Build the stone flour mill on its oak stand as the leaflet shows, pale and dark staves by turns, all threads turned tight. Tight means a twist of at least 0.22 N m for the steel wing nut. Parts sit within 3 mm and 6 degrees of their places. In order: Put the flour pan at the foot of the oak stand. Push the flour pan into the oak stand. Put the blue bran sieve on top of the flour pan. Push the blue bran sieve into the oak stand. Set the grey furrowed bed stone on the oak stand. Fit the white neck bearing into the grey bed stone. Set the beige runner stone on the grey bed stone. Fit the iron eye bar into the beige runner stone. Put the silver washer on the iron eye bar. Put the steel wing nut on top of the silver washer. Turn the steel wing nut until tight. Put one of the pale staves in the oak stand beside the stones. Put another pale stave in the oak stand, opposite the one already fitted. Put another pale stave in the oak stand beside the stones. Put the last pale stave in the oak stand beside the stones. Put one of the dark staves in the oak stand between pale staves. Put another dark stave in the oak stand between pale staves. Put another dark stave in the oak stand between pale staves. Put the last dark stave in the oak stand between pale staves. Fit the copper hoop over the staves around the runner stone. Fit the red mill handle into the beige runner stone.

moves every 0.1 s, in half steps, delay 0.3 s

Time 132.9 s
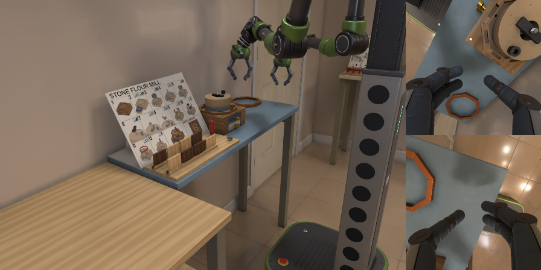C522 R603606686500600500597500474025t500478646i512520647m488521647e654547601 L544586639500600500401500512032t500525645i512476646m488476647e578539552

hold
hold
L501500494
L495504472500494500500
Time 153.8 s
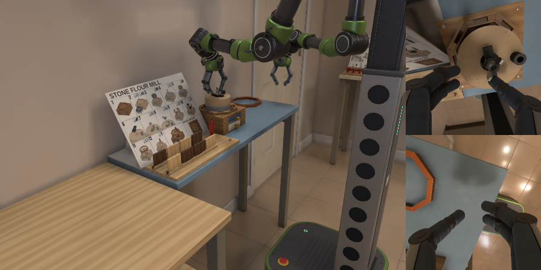C522 R603606686500600500597500474025t500478646i512520647m488521647e654547601 L511594614500600500582500557043t500532646i512472647m488472646e558539543

L476498532500510500500
L486498539500510500500t500497499
L500498542500510500500
L512500541501510502500
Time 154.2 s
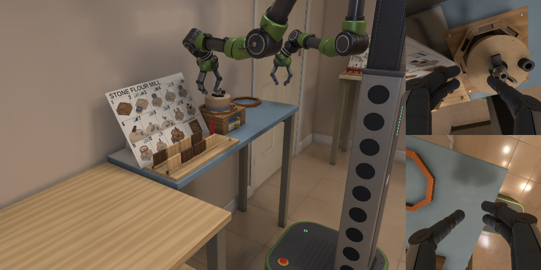C522 R603606686500600501597500474025t500478646i512520647m488521647e654547601 L505594616501600500586499551039t500528646i512472647m488472646e553535548

L524498534501510502500t500502500
L535500524501510502500t500503501
L540498511500510500500t500504501
L540500498500510500500t500505501
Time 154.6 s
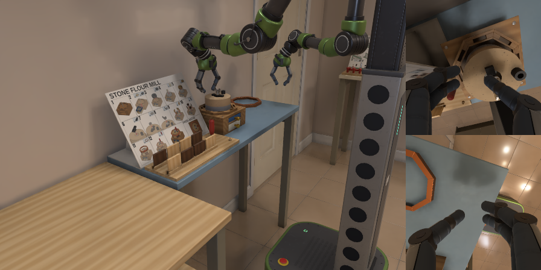C522 R603606686500600500597500474025t500478646i512520647m488521647e654547601 L505594622500600500589500546036t500525644i512472647m488472646e550532553

L536500484500510500500t500506501
L530500474500510500500
L519500464500510500500t500505501
L507500461500510500500
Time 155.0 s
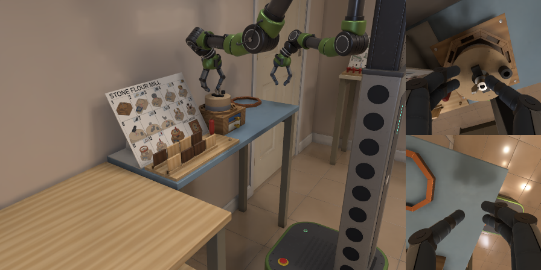C522 R603606686500600500597500474025t500478646i512520647m488521647e654547601 L511594624500600500591500541039t500528645i512472647m488472646e553534552

R500498497 L492500461500510500500
L481498467500510500500t500499500
L471498474500512500500t500497500
L464500484500512500500t500496500
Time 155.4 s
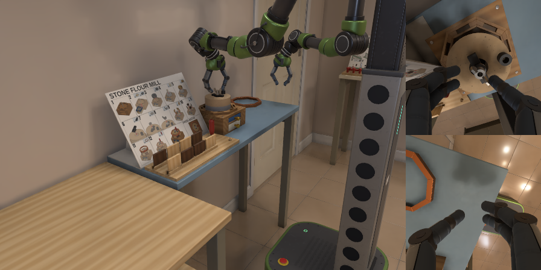C522 R603606686500600500597500474025t500478646i512520647m488521647e654547601 L513595618500600500593500536045t500534646i512472647m488472646e556536549

L462500495500510500500t500495499
L461498508500510500500t500494499
L468498520500510500500t500494499
L473498531500510500500t500494499
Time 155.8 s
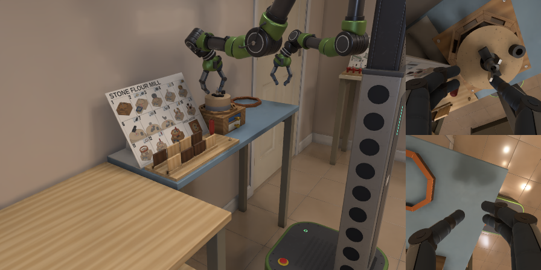C522 R603606686500600500597500474025t500478646i512520647m488521647e654547601 L508595615500600500595499530044t500533646i512472647m488472646e553535549

L486498539500510500500t500495499
L499498543t500496499
L512498541501506502500
L524498534
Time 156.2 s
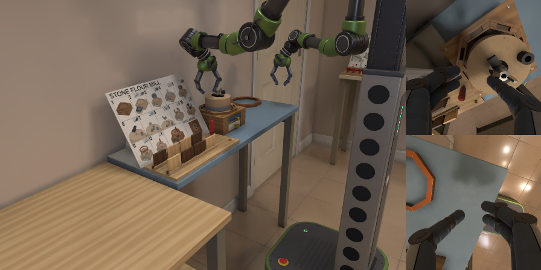C522 R603606686500600501597500474025t500478646i512520647m488521647e654547601 L504595619501600500597499525039t500528645i512472647m488472646e547530554

L535498522t500502501
L540498508t500504501
L540500494t500505501
L536500482t500506501
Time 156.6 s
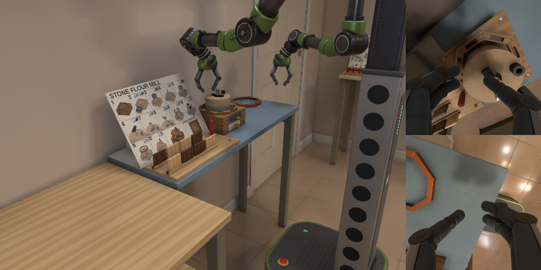C522 R603606686500600500597500474025t500478646i512520647m488521647e654547601 L506595625500600500598500522035t500524644i512472647m488472646e547528558

L527500479t500507501
L517500483t500506501
hold
hold
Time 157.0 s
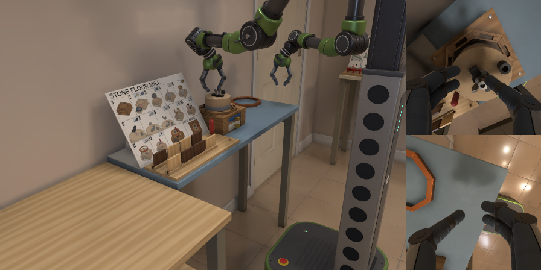C522 R603606686500600500597500474025t500478646i512520647m488521647e654547601 L512595624500600500598500522039t500528645i512472647m488472646e552531555

hold
L504498485
L504498475
L501498463
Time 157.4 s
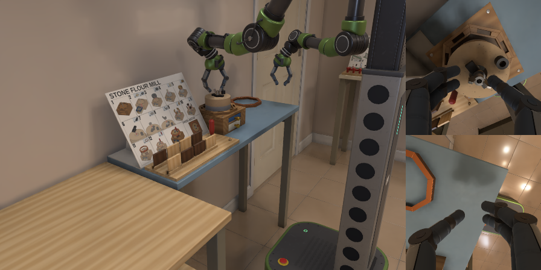C522 R603606686500600500597500474025t500478646i512520647m488521647e654547601 L513595623500600500598500522042t500531646i512472647m488472646e552532554

L494500460t500499500
L483500466
L473500473
L465500486t500497499
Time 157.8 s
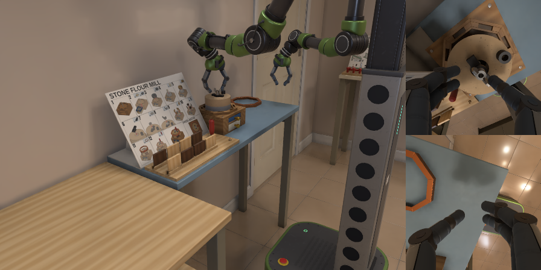C522 R603606686500600500597500474025t500478646i512520647m488521647e654547601 L513595619500600500598500522043t500532646i512472647m488472646e554534551

L462500498t500496499
L464498511
L468498520t500495499
L479498529
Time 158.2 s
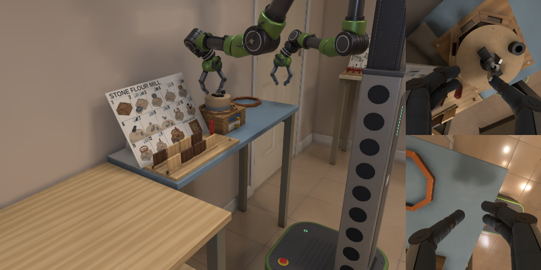C522 R603606686500600500597500474025t500478646i512520647m488521647e654547601 L508595616500600500598500522043t500532646i512472647m488472646e551533551

L488498535t500495500
L502496538t500497500
L514498537
L525498531
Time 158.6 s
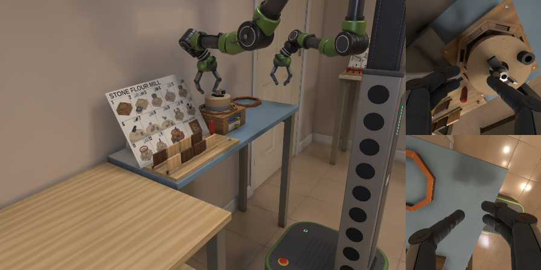C522 R603606686500600501597500474025t500478646i512520647m488521647e654547601 L504595620501600500598499522039t500528645i512472647m488472646e547529555

L535500522t500502501
L540500508t500504501
L542500497t500505501
L537500483t500506501
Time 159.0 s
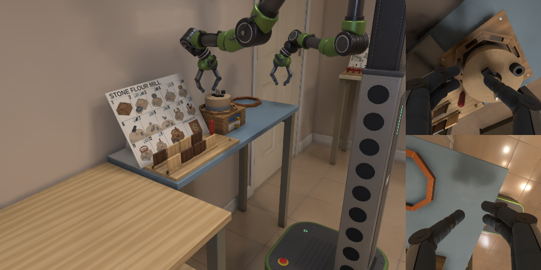C522 R603606686500600500597500474025t500478646i512520647m488521647e654546601 L506595625500600500598500522035t500524645i512472647m488472646e547528558

L530498474t500506501
L521500463
L511500460t500504500
L498500460
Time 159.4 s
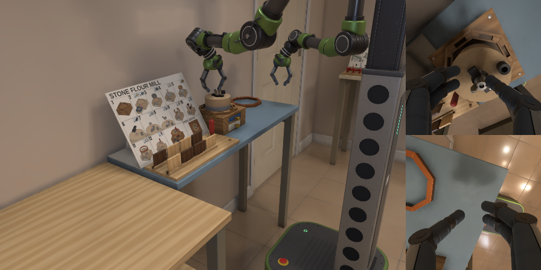C522 R603606686500600500597500474025t500478646i512520647m488521647e654547601 L512595624500600500598500522039t500528646i512472647m488472646e552532555

L486498463t500501500
L474498470t500499500
L465500478t500497500
L461500491t500496499
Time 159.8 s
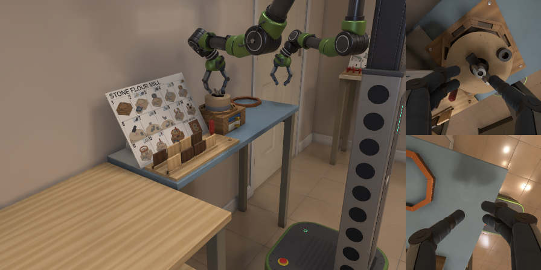C522 R603606686500600500597500474025t500478646i512520647m488521647e654547601 L513595618500600500598500522044t500534646i512472647m488472646e554535551

L462500502t500495499
L467498516t500494499
L473498524t500494499
L483496534t500494499
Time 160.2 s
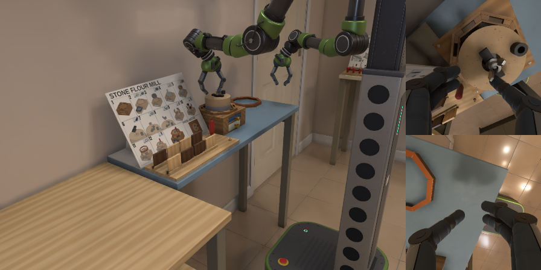C522 R603606686500600500597500474025t500478646i512520647m488521647e654547601 L507595616501600500598499522044t500533646i512472647m488472646e551533551

L495498538
L508498539t500497500
L520498535
L531498527t500501501
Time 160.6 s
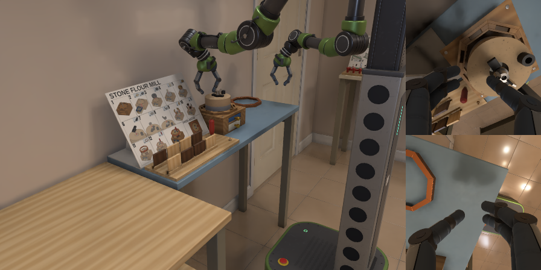C522 R603606686500600501597500474025t500478646i512520647m488521647e654546601 L503595620501600500598499522038t500527645i512472647m488472646e547529556

L539498517t500503501
L541500503t500505501
L539500489t500506501
L534500478t500507501
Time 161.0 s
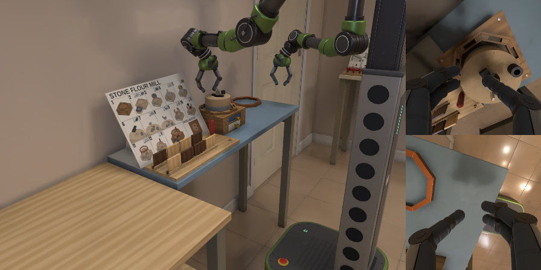C522 R603606686500600500597500474025t500478646i512520647m488521647e654547601 L507595625500600500598500522035t500524645i512472647m488472646e548528558

L527500469t500506501
L515498462t500505501
L504498458
L489498461
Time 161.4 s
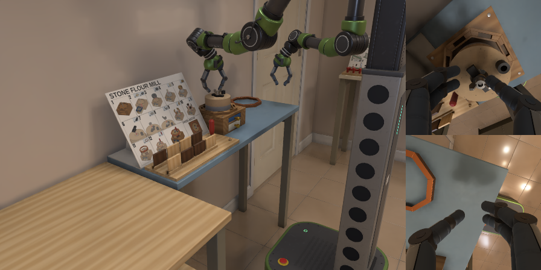C522 R603606686500600500597500474025t500478646i512520647m488521647e654547601 L513595624500600500598500522040t500529646i512472647m488472646e552532555

L480500465t500499499
L470500475t500497499
L464500484t500496499
L462498498t500495499
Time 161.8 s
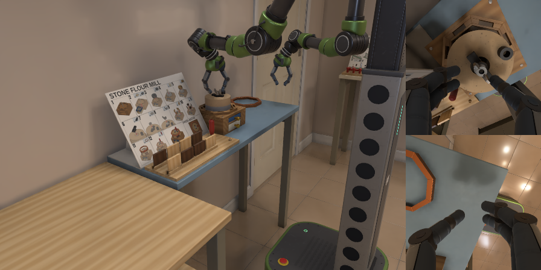C522 R603606686500600500597500474025t500478646i512520647m488521647e654547601 L512595618500600500598500522045t500534646i512472647m488472646e554535551

L464498508t500495499
L470498519t500494499
L476498529t500494499
L488496535t500494499
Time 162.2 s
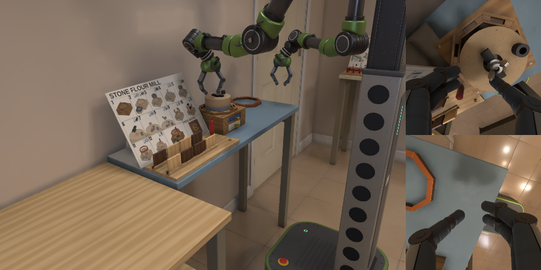C522 R603606686500600500597500474025t500478646i512520647m488521647e654547601 L507596616501600500598499522044t500533646i512472647m488472646e550532552

L501496539
L514498534t500498500
L524498527t500500501
L532500517t500502501
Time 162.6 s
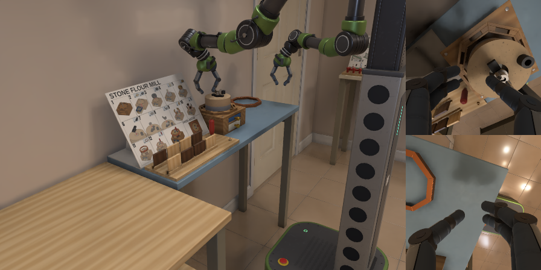C522 R603606686500600501597500474025t500478646i512520647m488521647e654547601 L504595621501600500598500522037t500526644i512472647m488472646e546529556

L533500508t500504501
L532500500t500505501
L530500494t500507501
L529500489t500508502
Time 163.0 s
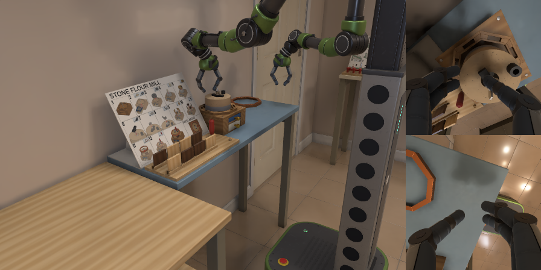C522 R603606686500600500597500474025t500478646i512520647m488521647e654546601 L507595625500600500598500522035t500524645i512472647m488472646e548529558

L526500484t500509502
L523502481t500510502
L519502479t500511502
Lt500512502
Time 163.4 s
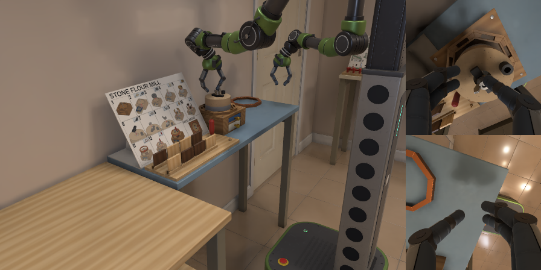C522 R602606686500600500597500474025t500478646i512520647m488521647e654546601 L510595625500600501597500522035t500524645i512472647m488472646e551531556

Lt500513502
Lt500513502
Lt500513501
Lt500513501
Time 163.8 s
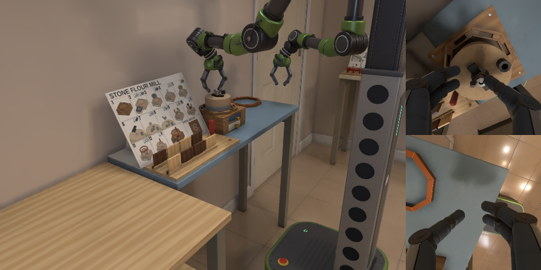C522 R603606686500600500597500474025t500478646i512520647m488521647e654546601 L512595624500600501597500523037t500526645i512472647m488472646e552532554

Lt500513501
L510502483t500512501
L512502479
L513502474
L511502470
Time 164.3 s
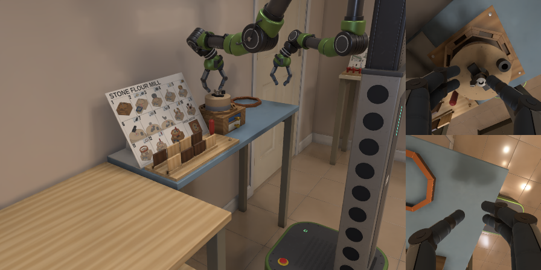C522 R603606686500600500597500474025t500478646i512520647m488521647e654546601 L512595624500600501597500523040t500529646i512472647m488472646e553533554

L510502469
L508502470
L509502471t500508500
L510502473496504498500t500507500
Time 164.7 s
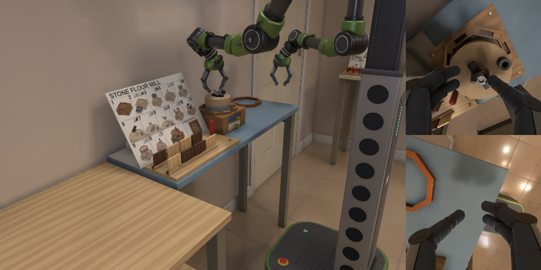C522 R603606686500600500597500474025t500478646i512520647m488521647e654546601 L512595623499600501597500523042t500531646i512472647m488472646e553534552

Lt500505500
hold
Lt500503501
Lt500502501
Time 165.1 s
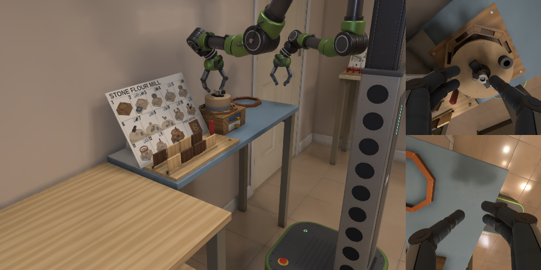C522 R603606686500600500597500474025t500478646i512520647m488521647e654546601 L511595622499600502597500524044t500533646i512472647m488472646e554534552

hold
L512504482t500501500
L511502487t500501500
L511500495t500500499
L508494497
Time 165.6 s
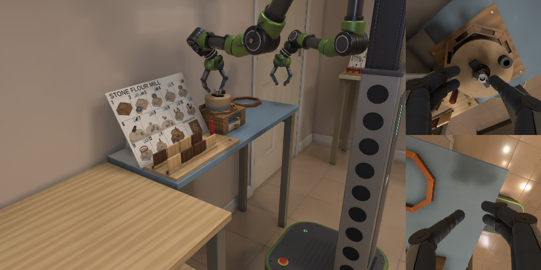C522 R603606686500600500597500474025t500478646i512520647m488521647e654546601 L512595622499600502597500524044t500533646i512472647m488472646e554534552

L505470494500500500500t500501500
L500448483501492502500t500497500i500504500m500503500
L483456448501462502500t500488500i500511500m500510501
L462484412502432499500t500488500i500507500
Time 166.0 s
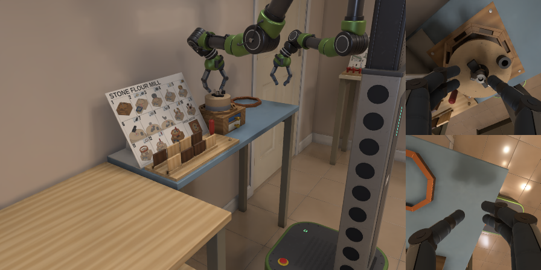C522 R603606686500600500597500474025t500478646i512520647m488521647e654547601 L512595622500600500597500524042t500531645i512472647m488472646e553533553

L447516381500406497500t500495500i500505500m500505500
L441532365500394497500t500499500
L439538359500390497500t500493497i500507498m500506498
L441540358500388500500t500497500i500502500m500502500
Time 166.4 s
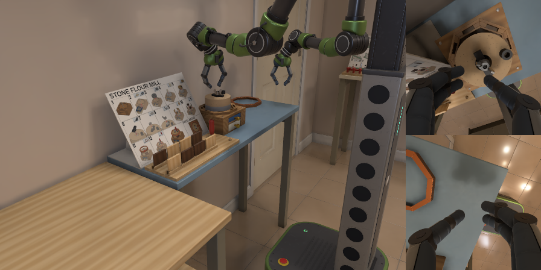C522 R603606686500600500597500474025t500478646i512520647m488521647e654547601 L509589614499600501589500545024t500521646i512480647m488480647e557538543

L442540360500388500500t500492498i500505499m500506499
L442540360500390500500t500502501i500499501m500499501
L442540360500390500500t500502501
L440540361498390501500
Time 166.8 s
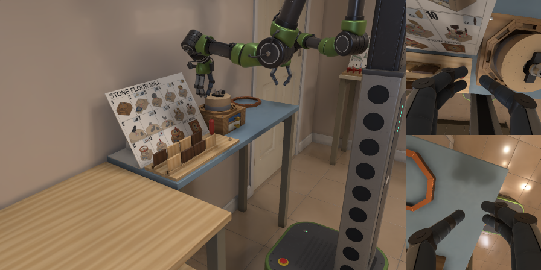C522 R603606686500600500597500474025t500478646i512520647m488521647e654547601 L499595591500600501546499589017t500517645i512483646m488483646e566544528

L440540361498388501500
L440542361497388500500
L441542362498392501500
L446544372497398502500
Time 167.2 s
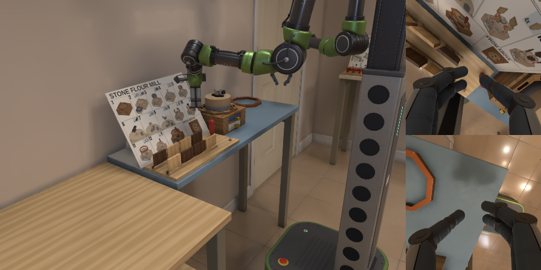C522 R603606686500600500597500474025t500478646i512520647m488521647e654547601 L489602569501600501485499599018t500518645i512483647m488483647e574546521

L459550401497422502500
L475552437497450502500
L488540469498476501500
hold
